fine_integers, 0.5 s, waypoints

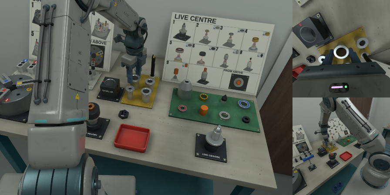R 616 -108 67, -1 0 -100, 84 -54 -1, 50. Base. Camera -115 -136 635, 73 -3 -68, 0 -100 4
61585,-10806,6676,-27558,-14956,63,4955,0,0,0

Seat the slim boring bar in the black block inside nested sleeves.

61593,-10801,8760,-27559,-14964,36,3955,11,0,-3
